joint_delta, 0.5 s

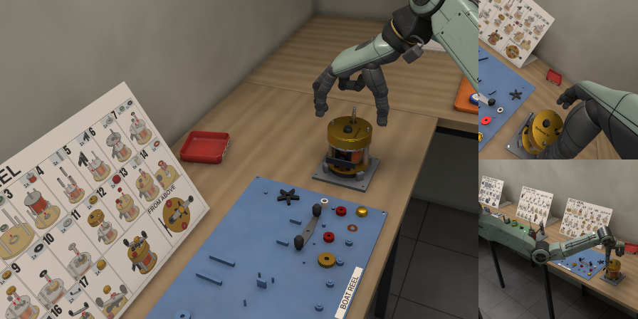R joints 13 46 64 26 -83 -44, 805 -63 141, 0 0 -100, 83 56 -1, 103, tips 20 -5 149, 30 117 150, 8 117 150, -13 48 79. Torso joints 623. Base. Camera 185 474 635, 73 -33 -60, -47 -88 -8

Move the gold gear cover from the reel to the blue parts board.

R500487465503546479499t500500500i500500500m500501500r500500500 B500500500
